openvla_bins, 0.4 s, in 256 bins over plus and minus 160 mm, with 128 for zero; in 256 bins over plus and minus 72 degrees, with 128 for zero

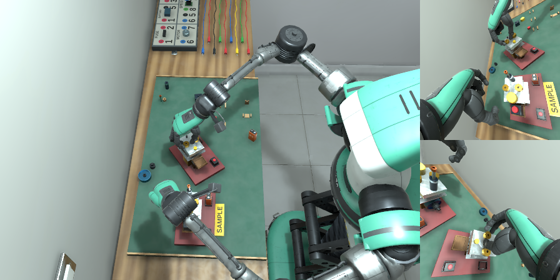R -76 9 1218, 0 56 83, -96 22 -14, 19, tips 13 29 124, 25 63 125, 6 64 125, -10 41 57, -22 41 51. L -104 183 1057, 0 57 82, 48 72 -50, 38, tips 15 -10 114, 15 -83 115, 6 -43 74, -10 -41 66, -22 -39 60. Base. Camera 1157, 0 -57 -82

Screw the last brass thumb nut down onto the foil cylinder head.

128 129 129 127 86 67 50 129 128 128 128 129 128 128 129 128 128 128 131 129 126 132 128 128 128 128 128 128 101 128 128 128 128 128 128 128 128 128 128 128 128 128 128 128 128 128 128
